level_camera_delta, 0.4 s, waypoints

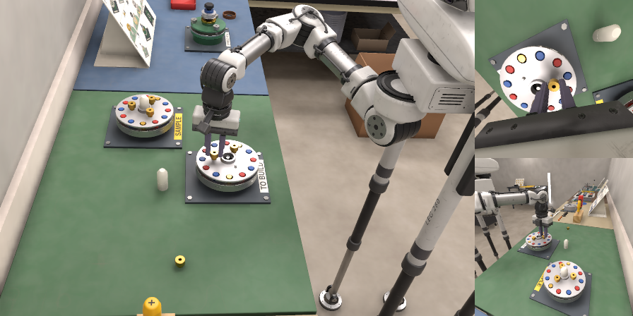R 4 775 921, 1 100 0, -99 0 11, 22. Base. Camera 1729, 5 65 76, 100 -8 0

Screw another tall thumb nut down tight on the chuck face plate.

R499500500501603501478 B499500500
